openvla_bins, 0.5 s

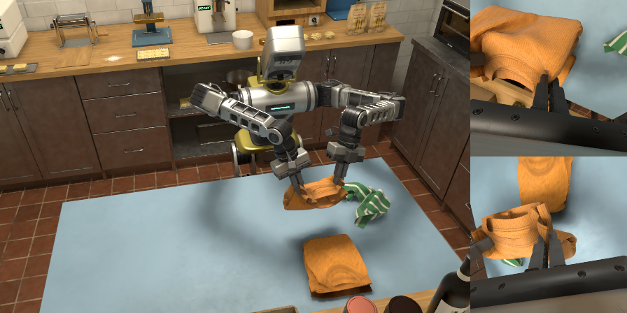R 203 102 1262, 35 83 42, -90 43 -10, 5. L 329 76 1288, -15 94 32, 95 5 31, 4. Base. Camera 1932, -2 -79 -62

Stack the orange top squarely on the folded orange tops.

133 132 122 124 144 139 10 135 137 114 125 144 138 0 128 128 128
